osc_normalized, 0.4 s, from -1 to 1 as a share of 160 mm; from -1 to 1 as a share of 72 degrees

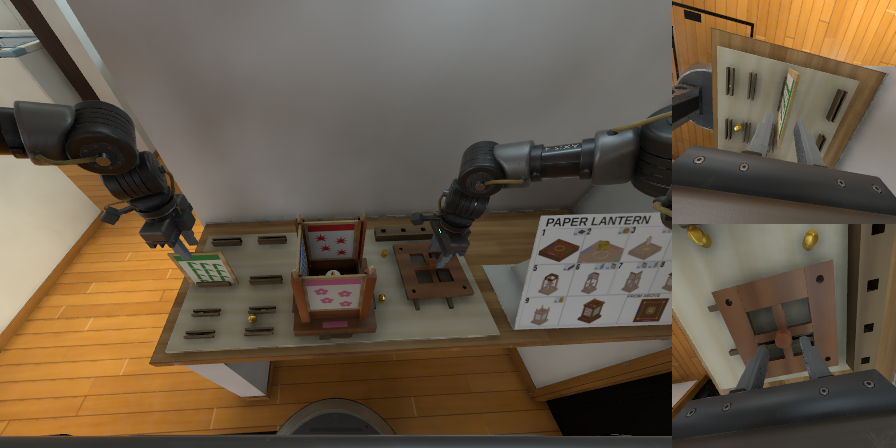R 521 -280 93, 0 0 -100, 100 7 0, 44. L 479 339 188, 0 0 -100, 100 4 0, 30. Base. Head 0 48. Camera 129 -8 657, 67 0 -74, 0 -100 -1

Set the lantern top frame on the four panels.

[0.000, 0.000, 0.000, 0.000, 0.000, 0.000, 0.19, 0.003, 0.004, -0.188, -0.006, 0.000, 0.007, 0.46, 0.000, 0.000, 0.000, 0.000, 0.000]
